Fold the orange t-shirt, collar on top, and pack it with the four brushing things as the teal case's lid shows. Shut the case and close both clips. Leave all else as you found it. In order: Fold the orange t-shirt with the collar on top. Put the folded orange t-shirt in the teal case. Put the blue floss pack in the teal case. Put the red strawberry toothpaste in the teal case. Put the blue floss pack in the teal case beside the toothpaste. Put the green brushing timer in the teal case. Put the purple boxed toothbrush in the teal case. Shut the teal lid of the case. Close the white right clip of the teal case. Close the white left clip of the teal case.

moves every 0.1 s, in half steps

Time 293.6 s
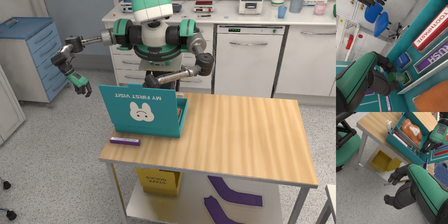C538 R373709567482598505595519476034t515523624i524571625m507572626r490540566l479539560e349673647 L445718519491594469598503480021t515472624i524436626m506436625r490457556l478458551e539679576

hold
L502498502
L502498502502500498500
L502498500504500499500
L500498500
L500498500502500500500
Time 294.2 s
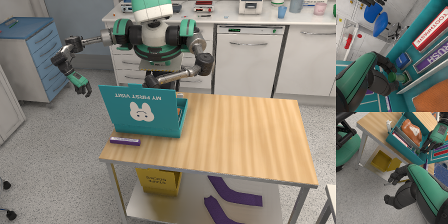C538 R373709567482598505595519476034t515523624i524571625m507572626r490540566l479539560e349673647 L446718519491595470598503480021t515472624i524436626m506436625r490457556l478458551e539679575

hold
hold
L500502502
L500506502
L500508500
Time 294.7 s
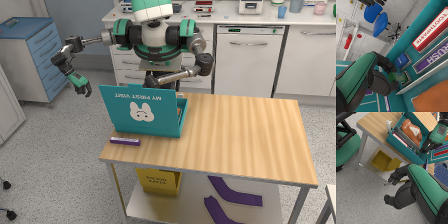C538 R373709567482598505595519476034t515523624i524571625m507572626r490540566l479539560e349673647 L446719519491595471598503480021t515472624i524436626m506436625r490457556l478458551e539680575

L500506500
L500506500
L500508502
L502508500
L502506500
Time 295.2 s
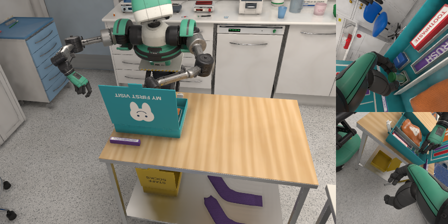C538 R373709567482598505595519476034t515523624i524571625m507572626r490540566l479539560e349673647 L446721519491595471598503480021t515472624i524436626m506436625r490457556l478458551e539681576

L500504500
hold
hold
Li500504499m500504499
hold
Lt500497499i500502499m500502499
